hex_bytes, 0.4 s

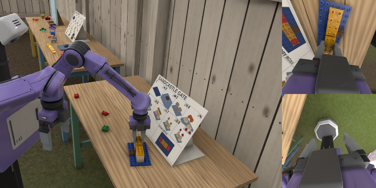R -254 540 689, 0 100 0, -28 0 -96, 94. L 33 747 966, 0 100 -1, -99 0 -14, 31. Base. Camera 1551, 3 46 89, 100 -6 0

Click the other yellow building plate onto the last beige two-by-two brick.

8008008008008008000008027FE832800800800C7B800800800
